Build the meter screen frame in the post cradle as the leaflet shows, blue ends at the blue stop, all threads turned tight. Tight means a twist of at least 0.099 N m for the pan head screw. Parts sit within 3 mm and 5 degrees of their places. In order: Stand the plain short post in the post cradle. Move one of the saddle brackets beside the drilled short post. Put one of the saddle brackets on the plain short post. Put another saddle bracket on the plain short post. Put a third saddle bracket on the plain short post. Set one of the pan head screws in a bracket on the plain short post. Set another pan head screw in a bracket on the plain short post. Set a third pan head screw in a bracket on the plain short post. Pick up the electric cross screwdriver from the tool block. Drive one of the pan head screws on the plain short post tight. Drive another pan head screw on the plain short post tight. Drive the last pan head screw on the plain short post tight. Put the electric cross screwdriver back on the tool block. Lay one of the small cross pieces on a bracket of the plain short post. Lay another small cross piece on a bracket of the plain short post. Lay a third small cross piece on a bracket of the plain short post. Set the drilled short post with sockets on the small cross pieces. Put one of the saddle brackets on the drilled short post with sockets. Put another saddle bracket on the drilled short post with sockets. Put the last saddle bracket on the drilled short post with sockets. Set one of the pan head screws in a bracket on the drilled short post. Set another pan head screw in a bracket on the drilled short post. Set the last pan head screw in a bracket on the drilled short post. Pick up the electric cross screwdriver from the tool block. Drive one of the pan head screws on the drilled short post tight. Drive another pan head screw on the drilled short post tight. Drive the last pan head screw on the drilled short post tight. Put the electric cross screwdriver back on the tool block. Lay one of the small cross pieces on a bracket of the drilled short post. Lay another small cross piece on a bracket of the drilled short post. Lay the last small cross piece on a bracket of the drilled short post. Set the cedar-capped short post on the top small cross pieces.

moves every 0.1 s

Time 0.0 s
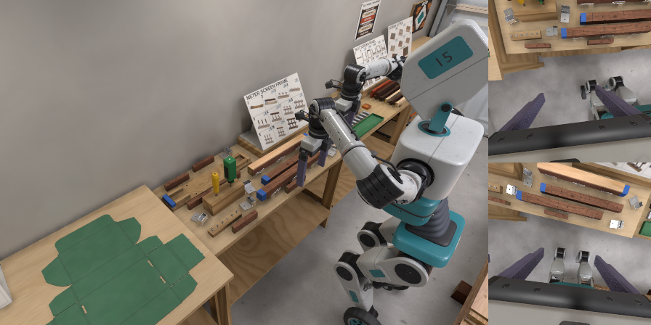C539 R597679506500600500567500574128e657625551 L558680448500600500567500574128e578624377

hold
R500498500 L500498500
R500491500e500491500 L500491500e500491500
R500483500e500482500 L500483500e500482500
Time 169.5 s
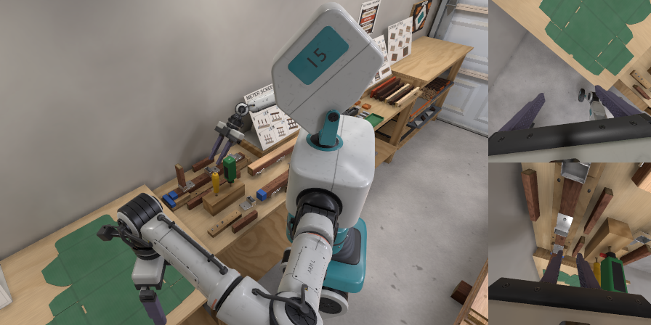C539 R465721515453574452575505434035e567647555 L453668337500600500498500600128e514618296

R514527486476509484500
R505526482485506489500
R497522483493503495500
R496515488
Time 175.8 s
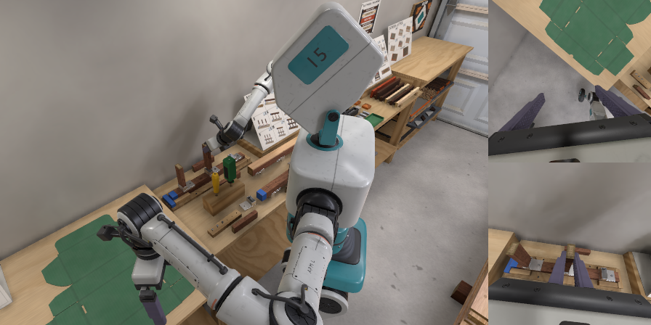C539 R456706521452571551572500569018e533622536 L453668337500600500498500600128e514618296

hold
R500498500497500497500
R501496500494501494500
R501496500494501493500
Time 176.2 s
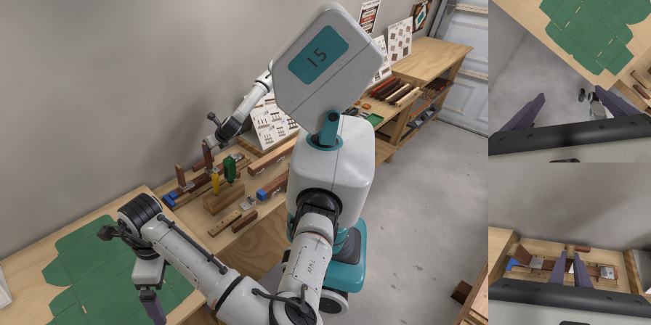C539 R456705521456577547573500568018e534621536 L453668337500600500498500600128e514618296

R501499500494500494500
R500503500
R500505500
R500504500
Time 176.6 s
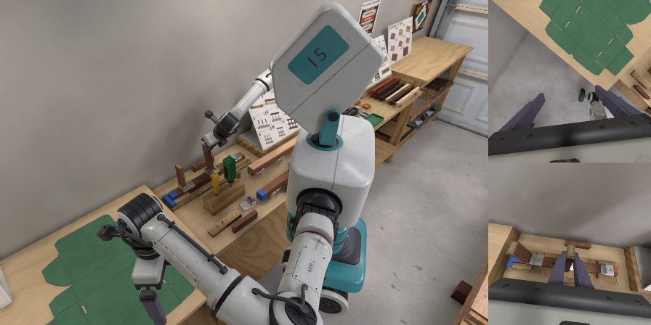C539 R456706521459580544573500568018e535621537 L453668337500600500498500600128e514618296

R500502500
R500501500
hold
hold
R500500499501500501500
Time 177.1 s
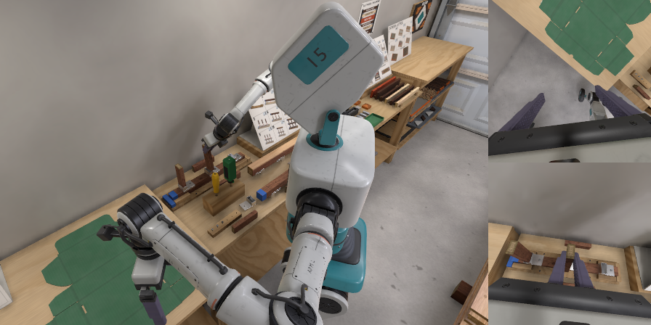C539 R456707521459580544573500569018e535622537 L453668337500600500498500600128e514618296

R500500499503500503500
R501501500505500505500
R501501500507500506500
R500501500506500506500
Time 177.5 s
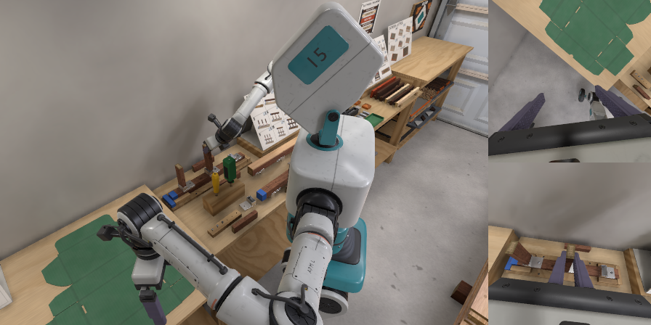C539 R457707521454574549573500568018e533622536 L453668337500600500498500600128e514618296

R500502499504500504500
R500506500502500502500
R500510500
R500511500
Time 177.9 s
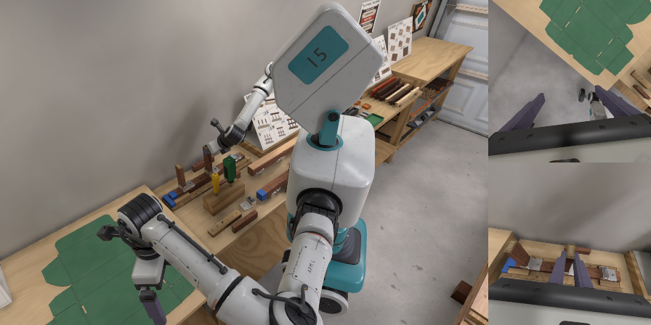C539 R456710521451570552573500568018e531624535 L453668337500600500498500600128e514617296

R500509500e498509501
R500505500e500507502
hold
hold
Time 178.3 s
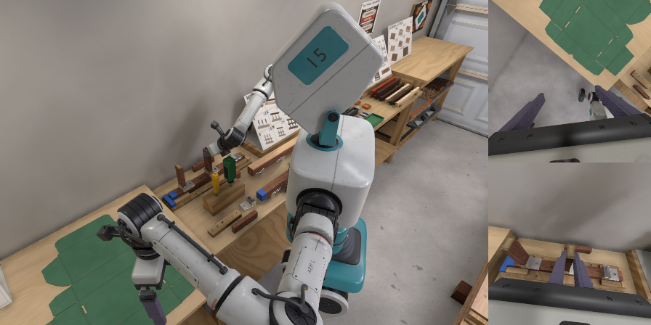C539 R456712521451570552573500569018e531627536 L453668337500600500498500600128e514618296

hold
R500504500
R500507500
R500508500
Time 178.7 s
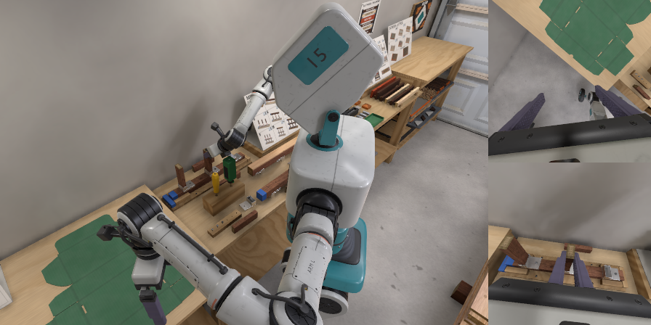C539 R456714521451570552573500568018e530628535 L453668337500600500498500600128e514618296

R500506500
hold
hold
R500501500500500500521
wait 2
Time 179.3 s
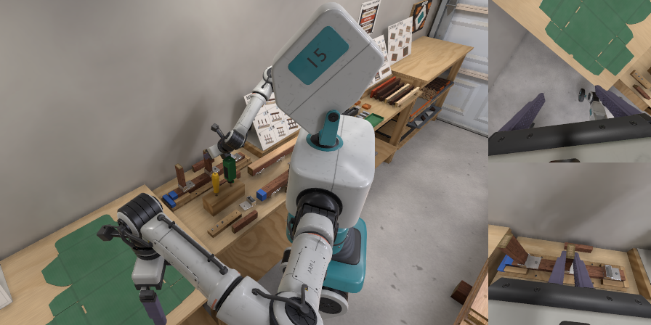C539 R456715521451570552573500568018e530629535 L453668337500600500498500600128e514618296

hold
R500501500
hold
hold
hold
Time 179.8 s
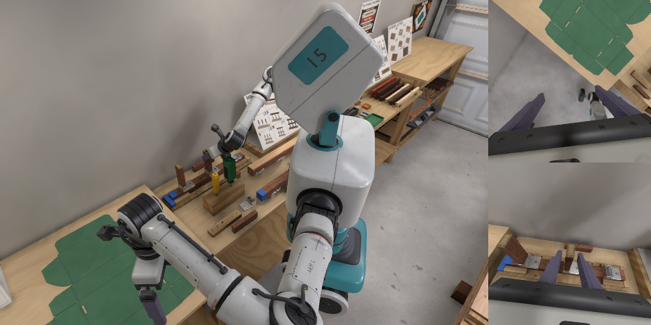C539 R456716521451570552573500568039e530629535 L453668337500600500498500600128e514618296

R503495497
R507490493
R511484489
R514480486
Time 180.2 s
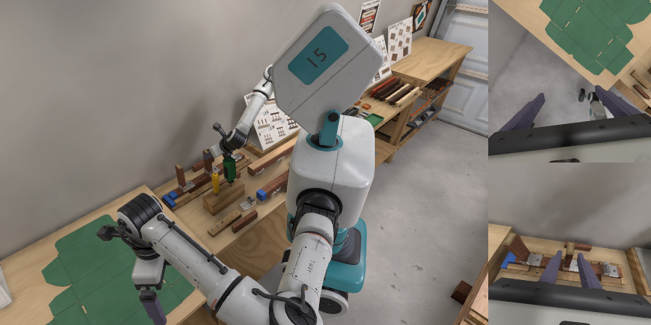C539 R459712518451570552573500569039e530627535 L453668337500600500498500600128e514618296

R515479485498501500500
R514481489496502502500
R510486498489506505500
R506492509482511507500
